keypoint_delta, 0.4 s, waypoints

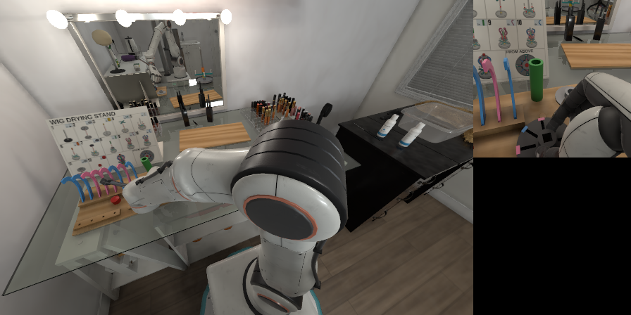R -378 582 400, -50 86 8, 16 0 99, 12, tips 22 42 176, 22 89 178, 9 62 94, -14 58 84, -30 58 76. Base. Camera 632, 0 69 72, 100 0 0

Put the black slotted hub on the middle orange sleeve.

R510475501502501512498501488t501517496i503482494m500502495r499502496l500501497 B500500500
